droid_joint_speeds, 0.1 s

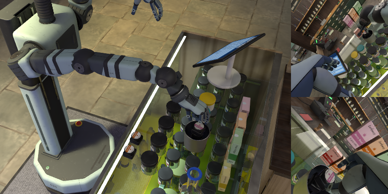R joints 114 -3 -5 26 0 -42 8, 775 -196 133, 17 -2 -99, 98 -8 17, 29, tips 13 10 105, 12 68 106, 5 36 61, -8 33 55. L joints 167 -5 43 66 60 -56 -21, 486 34 348, 0 0 -100, -100 0 0, 81, tips 13 10 103, 18 -89 104, 3 -89 105, -11 -90 102. Torso joints 706. Camera 874 -913 975, -26 64 -72, 93 38 0

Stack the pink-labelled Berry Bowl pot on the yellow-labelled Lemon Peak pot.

[0.48, -0.02, 0.02, 0.73, -0.02, 0.25, 0.00, 0.63, 0.000, 0.000, 0.000, 0.000, 0.000, 0.000, 0.000, 0.000, 0.000, 0.000, 0.000, 0.000, -0.01, -0.02, -0.01, -0.02, -0.01, -0.01, 0.00, 0.00, 0.000, 0.000, 0.000, 0.000, 0.000, 0.000, 0.000, 0.000, 0.000, 0.000, 0.000, 0.000, 0.000]
